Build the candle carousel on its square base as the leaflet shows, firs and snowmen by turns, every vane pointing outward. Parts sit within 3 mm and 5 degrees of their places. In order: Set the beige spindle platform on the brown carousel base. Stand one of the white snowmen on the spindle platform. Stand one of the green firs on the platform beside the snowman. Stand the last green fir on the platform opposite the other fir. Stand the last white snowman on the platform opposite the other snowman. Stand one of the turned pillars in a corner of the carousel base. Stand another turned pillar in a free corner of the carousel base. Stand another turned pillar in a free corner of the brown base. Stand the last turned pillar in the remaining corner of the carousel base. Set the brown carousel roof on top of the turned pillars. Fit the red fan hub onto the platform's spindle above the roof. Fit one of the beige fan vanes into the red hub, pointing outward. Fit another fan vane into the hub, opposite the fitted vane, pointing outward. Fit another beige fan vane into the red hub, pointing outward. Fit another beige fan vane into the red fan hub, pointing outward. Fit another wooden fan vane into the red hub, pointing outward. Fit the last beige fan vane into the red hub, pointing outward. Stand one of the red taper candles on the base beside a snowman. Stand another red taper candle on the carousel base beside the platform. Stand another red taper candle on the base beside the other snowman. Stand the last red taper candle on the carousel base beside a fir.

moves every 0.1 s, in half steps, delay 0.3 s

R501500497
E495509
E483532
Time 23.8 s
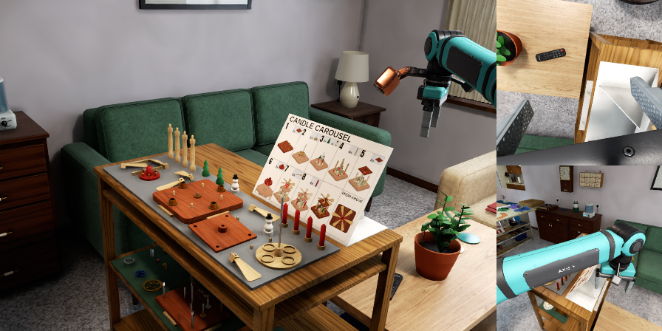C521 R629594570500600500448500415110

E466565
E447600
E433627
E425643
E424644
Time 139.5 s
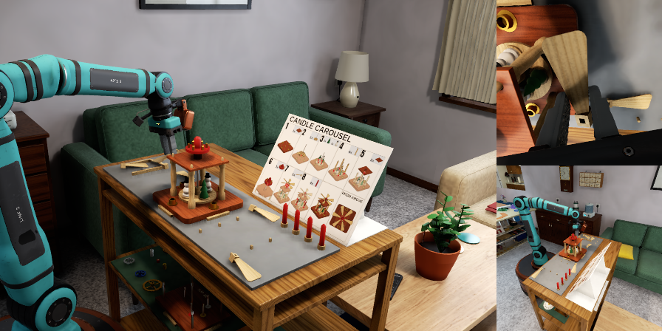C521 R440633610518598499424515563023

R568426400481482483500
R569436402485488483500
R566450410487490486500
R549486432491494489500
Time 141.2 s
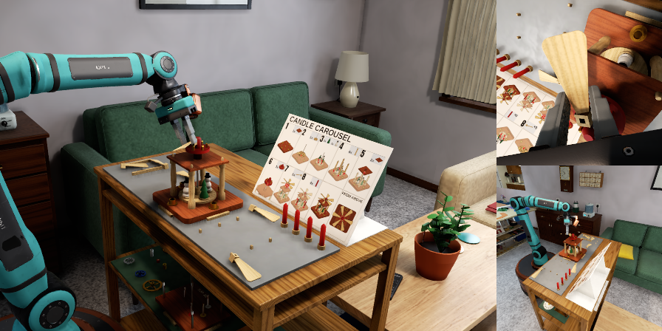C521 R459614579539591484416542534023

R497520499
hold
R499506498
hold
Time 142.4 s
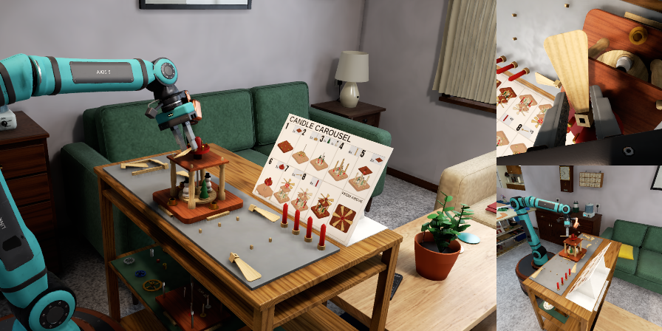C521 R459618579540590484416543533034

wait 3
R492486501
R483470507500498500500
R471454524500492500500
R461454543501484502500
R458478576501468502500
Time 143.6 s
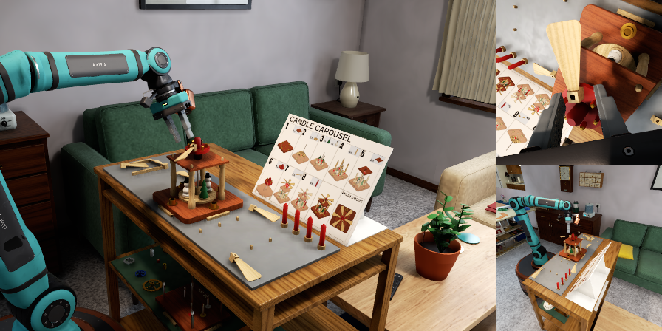C521 R454611585541590487414543527034

R487580613490440527500
R493590606483442535500
R496592600477444540500
R494594597473450539500
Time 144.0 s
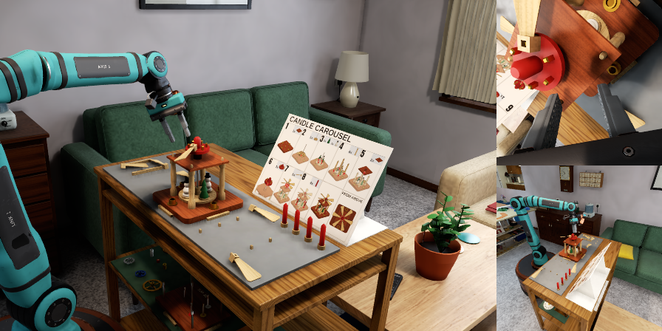C521 R449618604538593498407538497042

R494592596473458536500
R495592597479464526500
R497590593485468518500
R500590583491474509500
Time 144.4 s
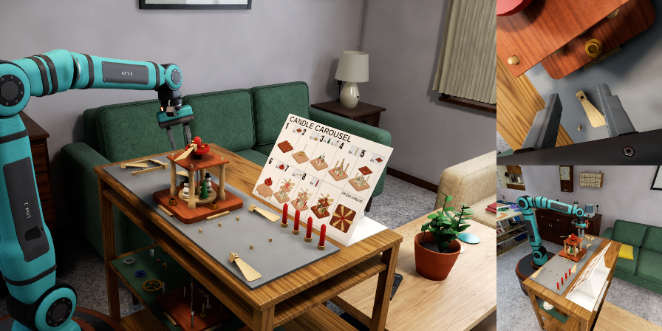C521 R448632621519598496408517465042

R502588568495478504500
R503578544
R504564519
R502540504
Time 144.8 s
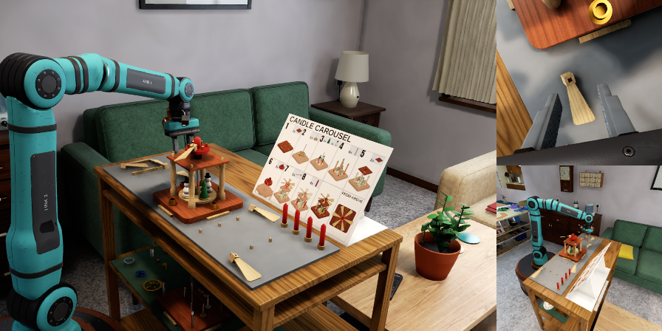C521 R448647636509599488415501447042

hold
R501508498
hold
hold
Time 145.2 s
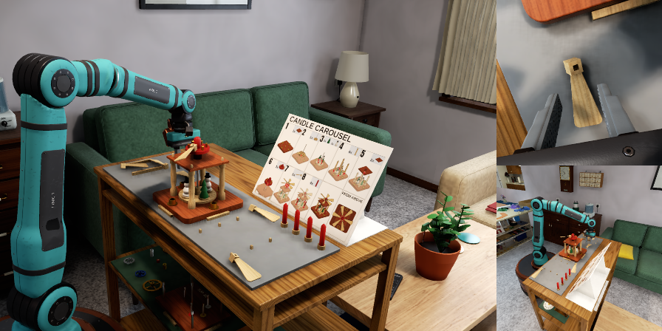C521 R448658642509599487419500442042

hold
hold
R501500496
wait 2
R501500498
hold
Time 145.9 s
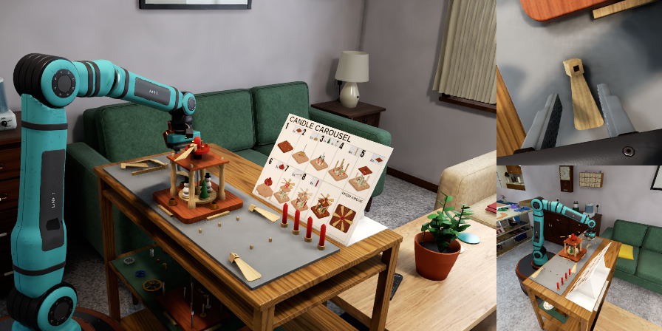C521 R449659642509599488419500442042

hold
R502518494
R501532491500498500500
R503542490
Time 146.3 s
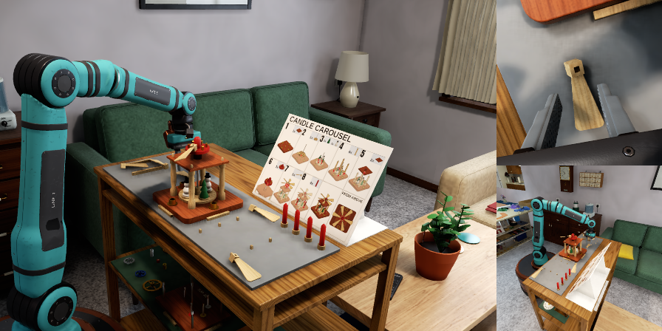C521 R449658642509599488419500442042

R503538492
R502526494
hold
hold
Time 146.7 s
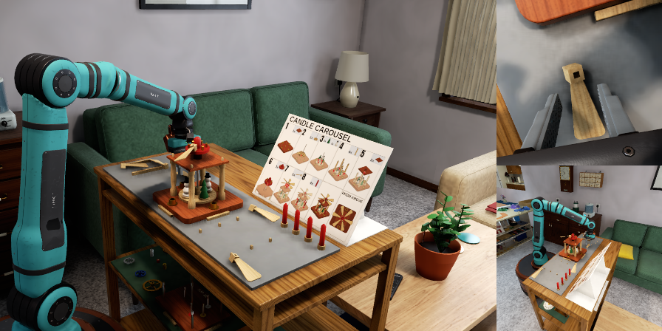C521 R449663641509599488419500441042

R498500499500500500467
hold
hold
hold
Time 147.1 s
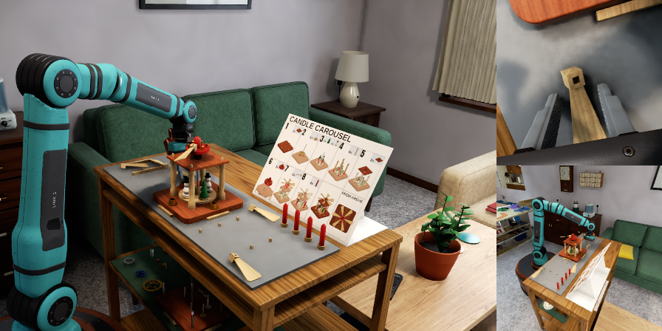C521 R449665640509599488419500441041

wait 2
R500484497
R501466496500502500500
R503436492500508503500
R506412485499518504500
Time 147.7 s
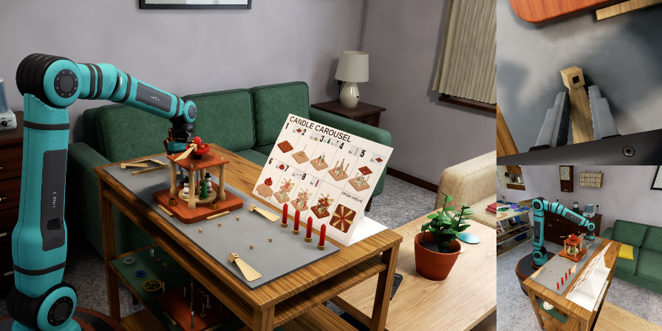C521 R449665641509599487419500441023

R512396472501538513500
R518388459500556522500
R520386447502568532500
R520386441505570540500
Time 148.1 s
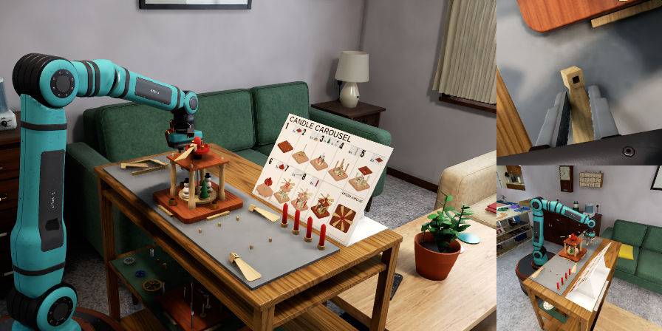C521 R450655640507599487416499446023

R520388435508564541500
R523392432511556542500
R529400426512550535500
R537408419511548527500
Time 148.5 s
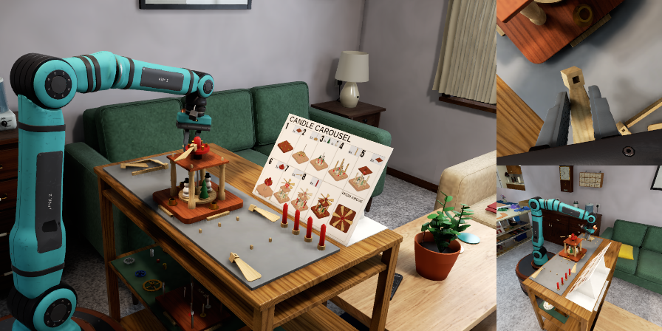C521 R453637632485598490404484478023

R544414414509546518500
R546418413508546514500
R547428414507544511500
R545444421507540509500
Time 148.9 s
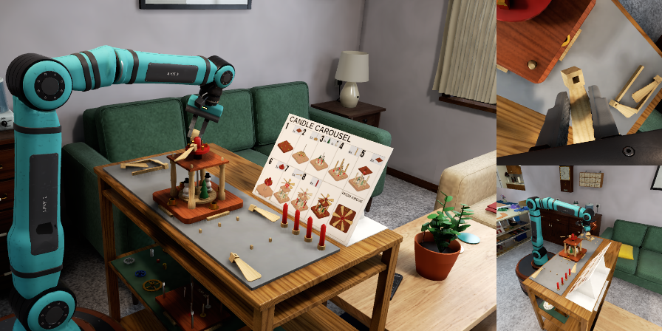C521 R458620620466594504406466505023

R533476440505530505500
R519510464503518503500
R508526485
R503522495
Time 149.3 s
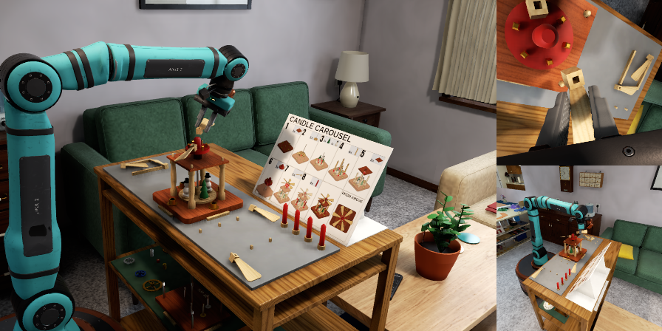C521 R466609607462591517412459525023

R499512498
hold
hold
R497502499
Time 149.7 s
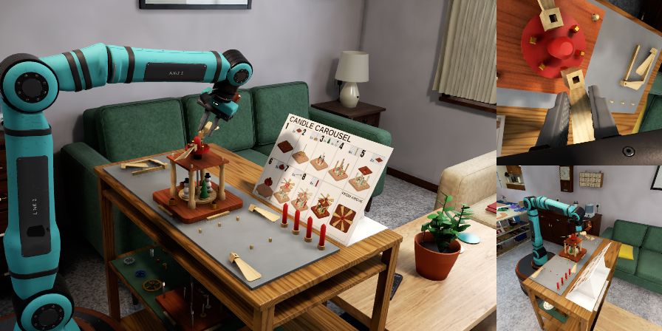C521 R468611604462590520414458530023

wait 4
R496502501
hold
hold
hold
R497500499
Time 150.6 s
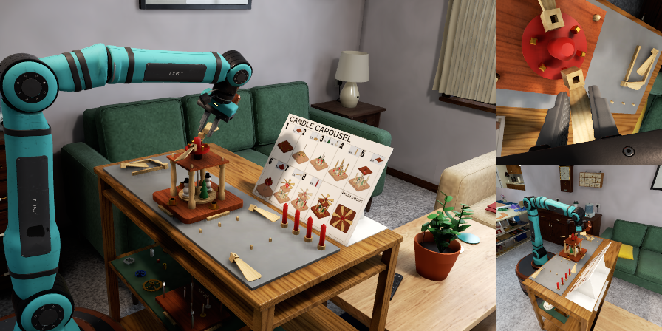C521 R468612604462590520414458530023

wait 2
R497506497
R497512497
R497516497
R499518498
R499522498
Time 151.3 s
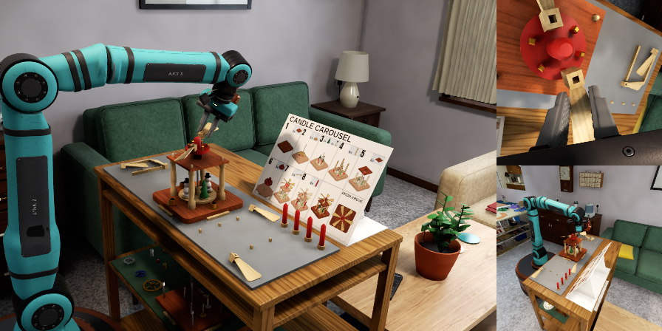C521 R467612604462590520414458530023

R499526498
R497520499
R498512501
hold
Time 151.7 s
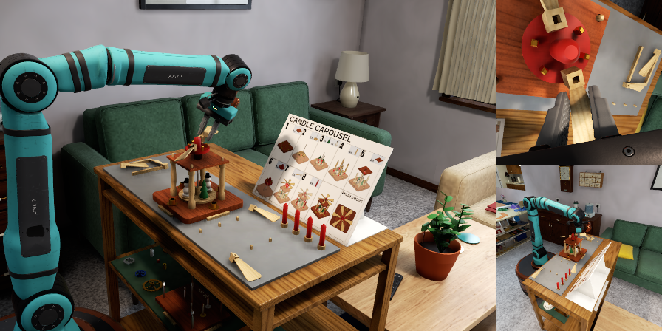C521 R468615603462590520414458529023

hold
hold
hold
R497500499500498500511
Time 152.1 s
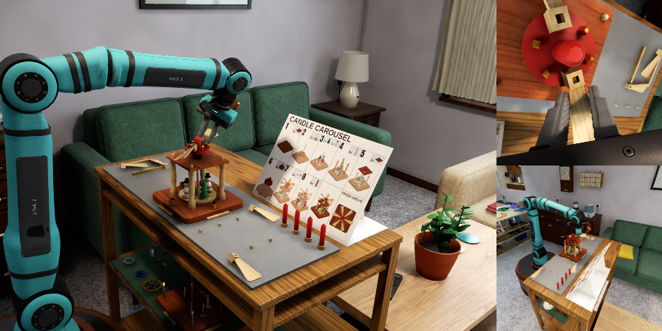C521 R467617603462590520414458530023

hold
hold
hold
hold
hold
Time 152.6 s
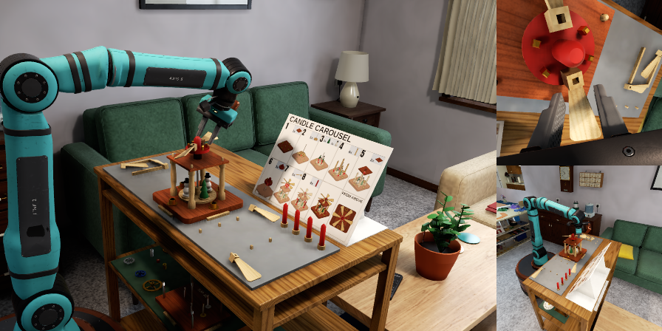C521 R467617603462590519414458529034

R505486496
R514472491
R533460478501490497500
R552464466501478496500
R574494451503458491500
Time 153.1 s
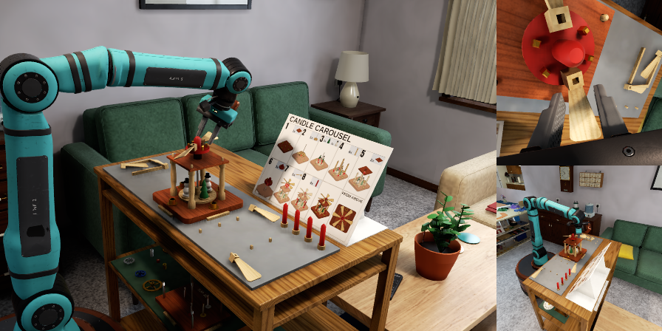C521 R468617603462590519414458529034

R589532441504442486500
R599560437508432482500
R601574436513430478508
R600580441521434471500
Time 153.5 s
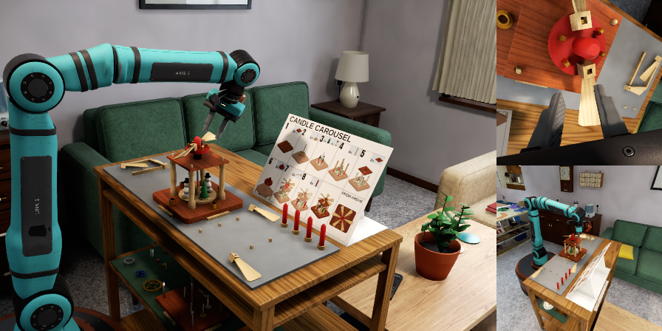C521 R475611599462591516411460520034

R597588445529440468500
R593592448532440469500
R585598449534438474500
R580602451531432480500
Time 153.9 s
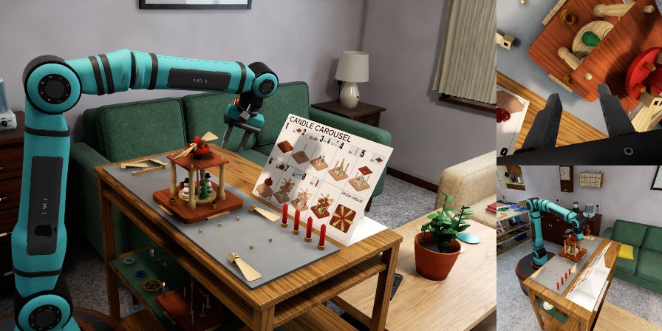C521 R491622589468594510406470483042

R575606452528430485500
R563604459521432489500
R548602467515440494500
R525586482508458497500
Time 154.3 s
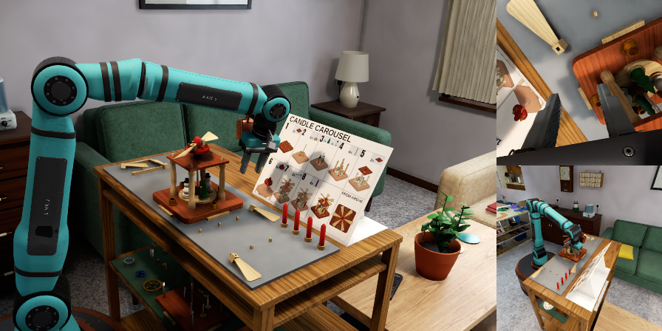C521 R506637581477596518415489448042

R506568495
R494542502
hold
hold
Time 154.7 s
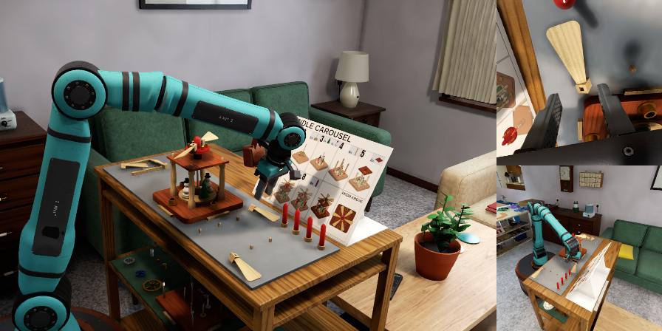C521 R515653575474595520438500422042

hold
hold
R494516502500498500500
R490530503
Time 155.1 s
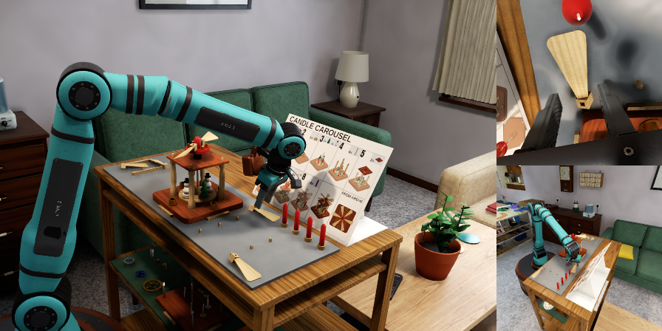C521 R515658576474595519441500419042

R486540505
R487538507
R491524504
hold
R496504501
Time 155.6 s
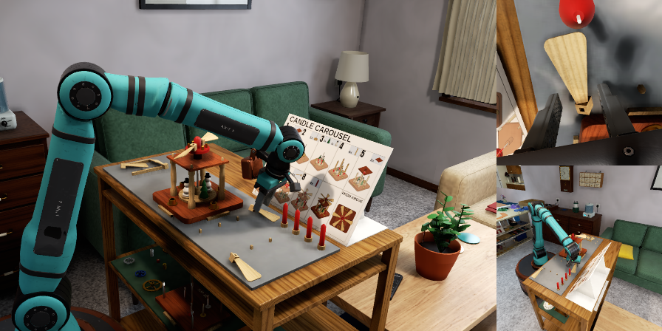C521 R514662576473595519441500419042

R497502502502500499468
hold
hold
hold
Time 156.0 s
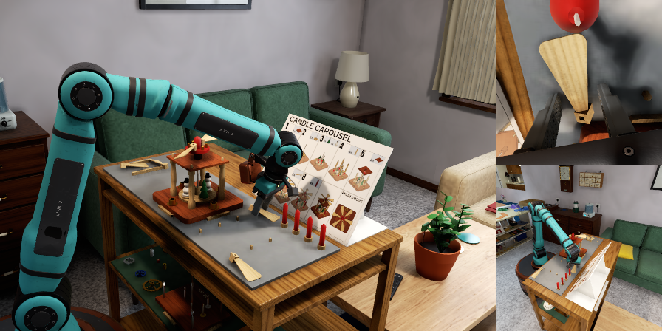C521 R513665577474595519442500419042

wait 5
R498500501
hold
hold
R497482500
R496458501500500497500
R490424500504504492500
